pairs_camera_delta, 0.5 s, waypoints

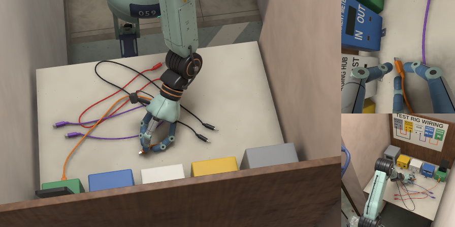R -59 87 1419, -37 89 28, 32 -16 93, 24, tips 0 -20 146, 17 10 146, -17 10 146. Base. Camera 1328, -1 -45 -90

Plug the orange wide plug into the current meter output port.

position x=+0 y=+2 z=+3 grip=-9 thumb thumb_x=+0 thumb_y=+4 thumb_z=+0 index index_x=-4 index_y=-1 index_z=+1 middle middle_x=+3 middle_y=-2 middle_z=+1 | base forward=+0 left=+0 turn_left=+0.0
